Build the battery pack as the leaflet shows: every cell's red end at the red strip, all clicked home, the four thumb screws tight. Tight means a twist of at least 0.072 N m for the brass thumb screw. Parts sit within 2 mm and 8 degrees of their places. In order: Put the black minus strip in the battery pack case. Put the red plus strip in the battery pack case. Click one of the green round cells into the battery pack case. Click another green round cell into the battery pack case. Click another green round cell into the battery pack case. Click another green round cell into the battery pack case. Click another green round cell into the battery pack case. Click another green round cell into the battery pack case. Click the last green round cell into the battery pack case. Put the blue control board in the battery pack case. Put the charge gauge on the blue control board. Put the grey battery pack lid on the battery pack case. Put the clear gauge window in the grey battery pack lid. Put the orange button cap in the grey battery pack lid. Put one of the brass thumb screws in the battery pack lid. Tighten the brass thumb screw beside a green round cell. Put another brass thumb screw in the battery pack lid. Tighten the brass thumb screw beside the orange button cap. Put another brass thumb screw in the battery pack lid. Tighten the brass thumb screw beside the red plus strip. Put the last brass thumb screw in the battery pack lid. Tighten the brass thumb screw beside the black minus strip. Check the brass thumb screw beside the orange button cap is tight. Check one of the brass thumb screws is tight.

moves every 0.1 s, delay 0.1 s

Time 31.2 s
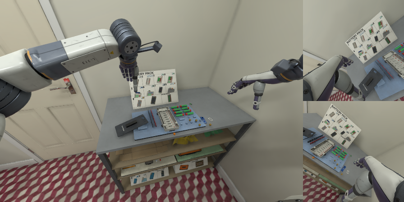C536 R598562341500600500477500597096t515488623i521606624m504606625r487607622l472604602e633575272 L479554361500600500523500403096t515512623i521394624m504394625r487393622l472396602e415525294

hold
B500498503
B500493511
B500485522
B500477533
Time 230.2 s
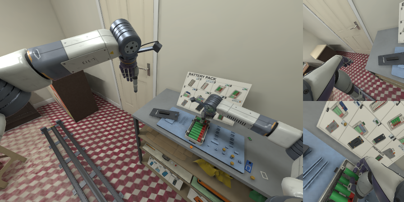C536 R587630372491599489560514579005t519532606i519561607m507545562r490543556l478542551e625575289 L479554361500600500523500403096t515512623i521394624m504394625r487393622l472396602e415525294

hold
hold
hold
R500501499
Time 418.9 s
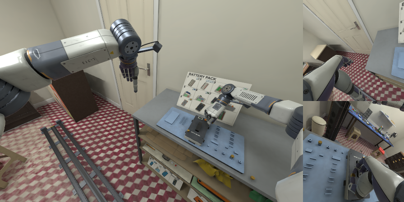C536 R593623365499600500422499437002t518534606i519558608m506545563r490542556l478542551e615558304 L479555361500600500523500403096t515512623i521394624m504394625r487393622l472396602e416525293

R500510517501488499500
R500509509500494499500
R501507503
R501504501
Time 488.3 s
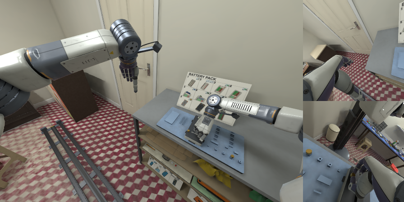C536 R573629339500600500430500429001t517534605i519557608m507545563r490543556l478542551e625558293 L479555361500600500523500403096t515512623i521394624m504394625r487393622l472396602e415525294

R501502500500519500500
R501502501500513500500
hold
hold
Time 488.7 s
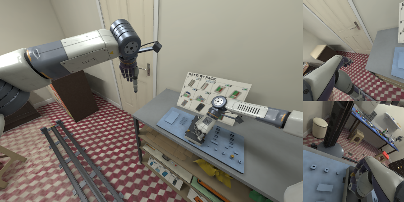C536 R573629339500600500418500443001t517534605i519557608m507545563r490543556l478542551e627558289 L479555361500600500523500403096t515512623i521394624m504394625r487393622l472396602e415525294

hold
R500501500500508500500t501503499
R500501500500516500500
R501501499500521500500
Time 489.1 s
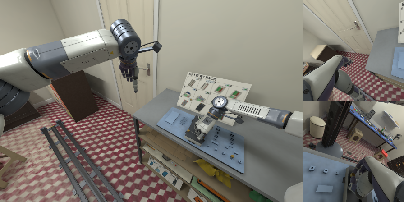C536 R573629339500600500413500451001t517534606i519557608m507545563r490543556l478542551e628558286 L479555361500600500523500403096t515512623i521394624m504394625r487393622l472396602e415525293

R502502499500521500500
R501502499500520500500
R501501501500519501500
R501500501500513501500
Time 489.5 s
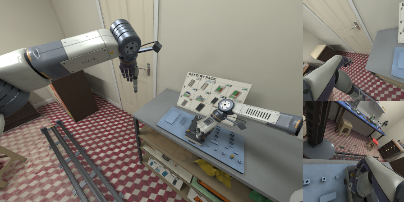C536 R573630339500600499402500479002t518534606i519557608m507545563r490543556l478542551e632558280 L479555361500600500523500403096t515512623i521394624m504394625r487393622l472396602e415525293

hold
hold
hold
R500500500500514500500
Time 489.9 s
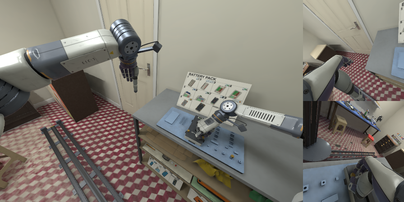C536 R573630339500600499402500482002t518534606i519557608m507545563r490543556l478542551e632558279 L479555361500600500523500403096t515512623i521394624m504394625r487393622l472396602e415525293

R501500500500528500500
R502500499501542500500
R502500499501548499500
R501500499500549500500e508502463
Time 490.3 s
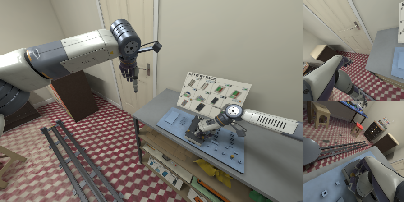C536 R574630339501600500407501537002t517534606i519557608m507545563r490543556l478542551e636558268 L479555361500600500523500403096t515512623i521394624m504394625r487393622l472396602e415525293

R501500499500544500500
R501500499500540500500
R500499499501538500500
R500499499501538500500e501502490 Le500500501
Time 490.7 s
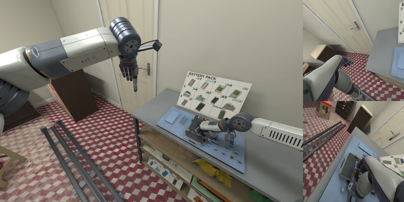C536 R574629339500600499435501576002t518534606i519557608m507545563r490543556l478542551e638557259 L479554361500600500523500403096t515512623i521394624m504394625r487393622l472396602e415524293

R500500499501537500500
R500500500500539500500
R500500499500542500500
R499499500501544499500
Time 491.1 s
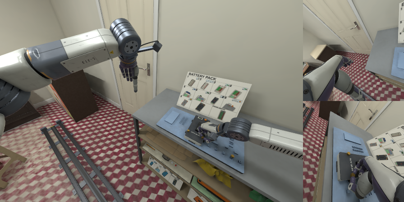C536 R575630338499600499482501598002t517534606i519557608m507545563r490543556l478542551e638559259 L479554361500600500523500403096t515512623i521394624m504394625r487393622l472396602e415525294

R499499500501549499500
R499500500500555499500
R499500500500559499500e479497565
R499500500500560499500
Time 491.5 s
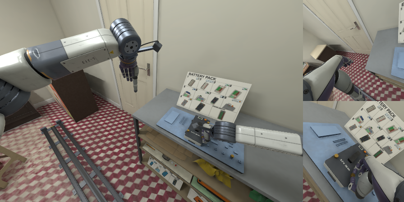C536 R575630338499600500550501587002t517534606i519557608m507545563r490543556l478542551e633559277 L479554361500600500523500403096t515512623i521394624m504394625r487393622l472396602e415525294

R498499501500560499500e468495565
R498499501499560499500
R498498501499560498500
R498499502499560498500e471503538
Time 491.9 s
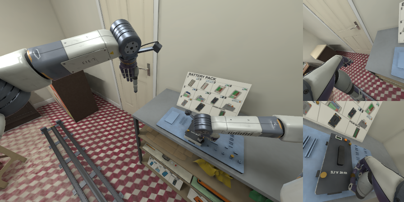C536 R574630337499600501599501515002t516533607i519557608m507545563r490543556l478542551e622558297 L479554361500600500523500403096t515512623i521394624m504394625r487393622l472396602e415525294

R498499502499549499500t503505497
R499499503499533499500
R499499503499522500500
R500499503500515500500e498515501
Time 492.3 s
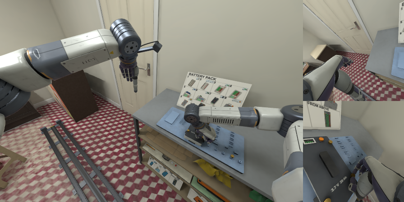C536 R574630337500600500596500474002t517533607i519557608m507545563r490543556l478542551e616559304 L479554361500600500523500403096t515512623i521394624m504394625r487393622l472396602e415525294

R501499503500509500500e500519498
hold
hold
hold
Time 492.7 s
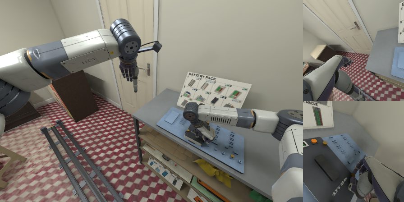C536 R574630337500600500594500466002t517533607i519557608m507545563r490543556l478542551e616564304 L479554361500600500523500403096t515512623i521394624m504394625r487393622l472396602e416525294

R501497504t501503499i500497498
R501495504500498500500t500499500i500499500
R502495503500486500500t500498500i500502500
R502497502499472500500t501496499i500504499
R501500500499457500500t500496500e514493485
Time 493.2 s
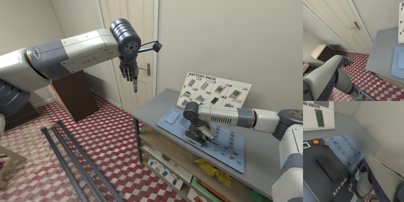C536 R574629338500600501597500477005t517531607i518558608m507545563r490543556l478542551e617563302 L479554361500600500523500403096t515512623i521394624m504394625r487393622l472396602e415525293

R501500500500447500500
R501500501500442500500t500501500i499503500m500499505r500498504l501498503
R501500501500440500500m500498507r500499503l500499503
R501500501500441500500t501502499i500501500m499499509r500498507l501498505
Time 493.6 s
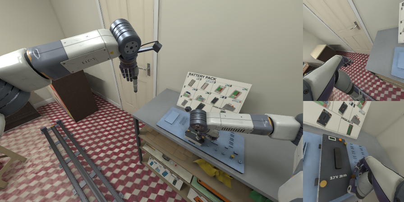C536 R575629338500600500589500545009t517529607i518563608m507544566r490542558l478541553e626561291 L479554361500600500523500403096t515512623i521394624m504394625r487393622l472396602e415525294

R501500501500440500500r500500504l500499503
R500500501500441501500r500500503
R500500501500441501500t500501500r500500502l500500502
R500499501501445501500m500500501r500499503
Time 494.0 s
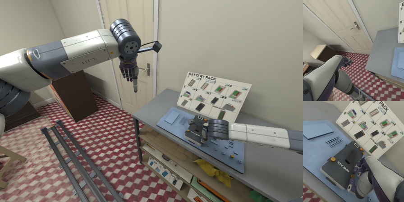C536 R574629339501600499530501595008t517530606i518563608m506543573r490541563l478540556e636558269 L479554361500600500523500403096t515512623i521394624m504394625r487393622l472396602e415525294

R500500501501450501500
R500500501500455502500m500500501l500500501
R500500502500460502500r500500501
R500499502500463501500l501500501
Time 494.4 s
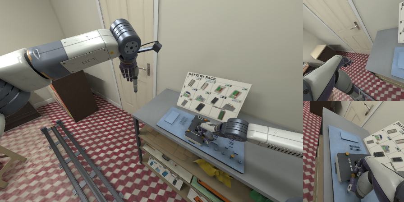C536 R574629339501600499465501594007t517531606i518563608m506543573r490540565l478540558e638556259 L479554361500600500523500403096t515512623i521394624m504394625r487393622l472396602e415525294

R500499502501464501500
R500500501501463501500
R499500501500462501500
R498500501500462500500
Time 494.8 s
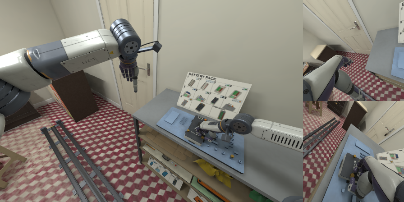C536 R574629339500600500425500566007t517531606i518563608m506543573r490540566l479540559e637556261 L479554361500600500523500403096t515512623i521394624m504394625r487393622l472396602e415525294

R498500501500457500500
R498500499500451500500
R498499499500445501500
R498500500500442501500
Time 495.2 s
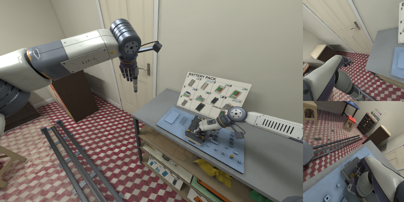C536 R574629339501600500401501512007t517531606i518563608m506543573r490540566l479540559e634559273 L479554361500600500523500403096t515512623i521394624m504394625r487393622l472396602e415525294

R499500500499446500500
R499500499499455499500
R500501499499471499500
R500503499500486499500
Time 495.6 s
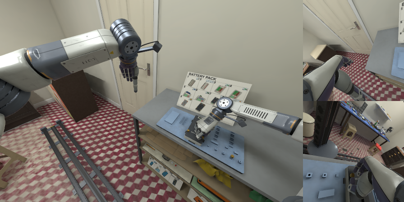C536 R573628339500600500415500448007t517531606i518563608m506543573r490540566l479540559e628562286 L479554361500600500523500403096t515512623i521394624m504394625r487393622l472396602e415525293

R501503500
hold
hold
hold
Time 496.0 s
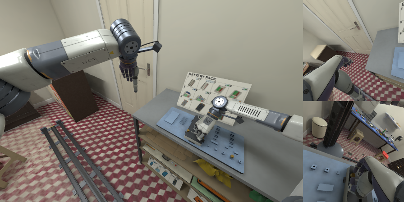C536 R573629339500600500418500443007t517531606i518563608m506543573r490540566l479540559e628563287 L479554361500600500523500403096t515512623i521394624m504394625r487393622l472396602e415525293

Rt500505500i500495500
hold
Ri500495500
Rt500498499i500499499
Rt501500498i501497498r500500499
Rt501503497i501495497m500500497r500500497l500500497
R501500500500504500500t500505498i501494497
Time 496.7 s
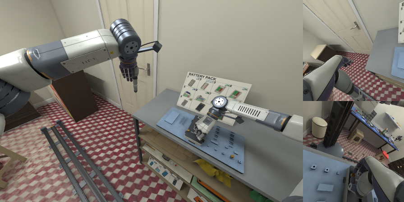C536 R573629339500600500418500443002t518534605i518560608m506543573r490540566l479540559e628563287 L479554361500600500523500403096t515512623i521394624m504394625r487393622l472396602e415525294

R501500500500516500500m500500497r500500497
R501500500500531500500i501494498m500500497r500500497l501500498
R502500500500545500500t501505499m500500497r500500497l501501498
R502500501500554501500i501494497m500500497r500500497l500501498
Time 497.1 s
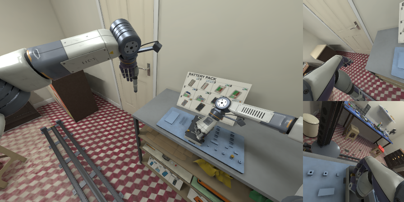C536 R573629339501600500406501467001t517535605i518559608m506543569r490540562l479540555e632561279 L479554361500600500523500403096t515512623i521394624m504394625r487393622l472396602e415525294

R502501501501558501500t501505498i501494497m500500497r500500497l500500498
R502501501501556500500m500500497l500500498
R502501500501549500500m500500497r500501497l500501498
R501501500500542500500e505495475 Le500500500
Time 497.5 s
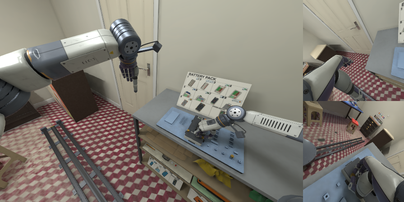C536 R574629339501600500408501539001t518535605i518559608m506543565r491540558l479540553e637556265 L479554361500600500523500403096t515512623i521394624m504394625r487393622l472396602e415525294

R501501501500538501500m500501498l500501499
R501501501500537501500r499501499
R501501500500536500500
R501501500500535500500
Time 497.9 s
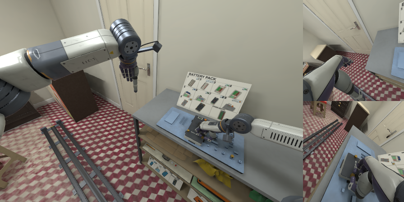C536 R574629339500600500439500580002t518534605i518558608m506544563r490542556l478542551e638555259 L479554361500600500523500403096t515512623i521394624m504394625r487393622l472396602e415525294

R501501500500537500500m500501500r500502499
R501501500500541500500
R501501500500544500500
R501501500501549499500
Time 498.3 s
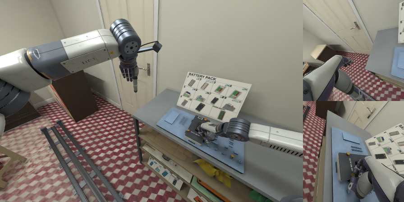C536 R575629338499600499494501600002t517534606i518558608m506545563r490543556l478542551e637556262 L479554361500600500523500403096t515512623i521394624m504394625r487393622l472396602e415525294

R501501501500555499500
R500501501500559499500
R500501501500561500500e475513562
R500501501499561499500
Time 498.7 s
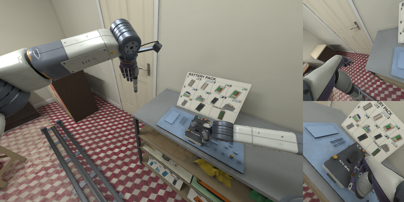C536 R575629338499600501555500583002t517534606i518558607m506545563r490543556l478542551e631562281 L479554361500600500523500403096t515512623i521394624m504394625r487393622l472396602e415525294

R500501501499561499500
R500501501499561499500
R500502501499559499500e473509536
R500502501498553500500e479501527
